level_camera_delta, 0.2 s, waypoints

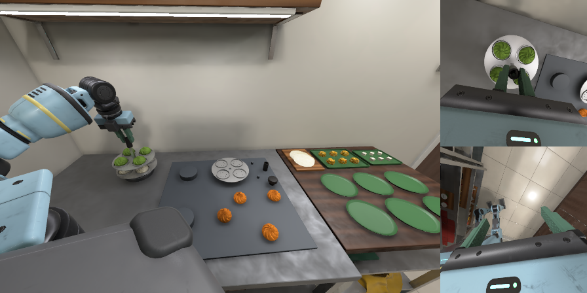R 399 159 -253, 0 100 0, 66 0 -75, 110. L -381 291 531, -2 97 25, 100 0 7, 21. Base. Head 49 32. Camera 1312, 0 52 85, 100 0 0

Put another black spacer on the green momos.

R500500500 L500533500500500500479 B500500500
